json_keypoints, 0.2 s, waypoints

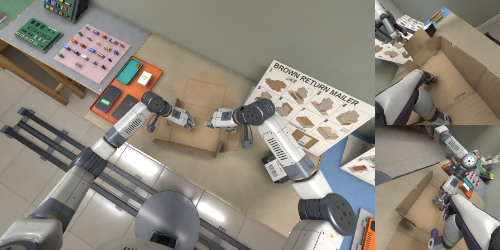R 542 -135 939, 0 -13 -99, 1 99 -13, 31, tips 16 15 107, 16 78 108, 6 44 74, -10 40 66, -22 39 59. L 552 44 816, 1 -2 -100, 0 100 -2, 96, tips 16 8 124, 21 -104 125, 4 -107 126, -13 -106 122, -28 -104 102. Base. Camera 303 -37 1645, 30 5 -95, 24 -97 2
{"right": {"points": [541.8, -118.5, 1057.4, 541.6, -159.7, 941.9, 542.1, -109.4, 935.1], "thumb": [15.7, 15.3, 107.1], "index": [15.9, 78.4, 107.8], "middle": [6.3, 43.6, 74.2], "ring": [-9.9, 40.4, 66.1], "little": [-21.6, 39.5, 59.4]}, "left": {"points": [551.0, 46.5, 935.8, 552.1, 101.9, 814.6, 552.1, -14.1, 817.1], "thumb": [15.7, 7.6, 123.5], "index": [20.8, -104.1, 124.8], "middle": [4.1, -106.6, 125.6], "ring": [-12.8, -106.3, 122.0], "little": [-28.3, -104.4, 102.2]}, "base": [0.0, 0.0, 0.000]}

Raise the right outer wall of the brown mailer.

{"right": {"points": [538.1, -125.1, 1069.3, 534.6, -162.4, 952.5, 539.7, -112.4, 947.3], "thumb": [15.7, 15.2, 106.8], "index": [15.6, 77.8, 107.9], "middle": [6.3, 42.9, 74.2], "ring": [-9.9, 40.6, 65.9], "little": [-21.2, 39.7, 59.5]}, "left": {"points": [551.9, 44.7, 923.0, 551.6, 102.9, 803.3, 551.9, -12.2, 802.8], "thumb": [14.7, 5.4, 124.3], "index": [20.9, -105.7, 124.5], "middle": [2.6, -105.4, 127.0], "ring": [-12.8, -106.5, 121.9], "little": [-28.0, -104.2, 102.5]}}
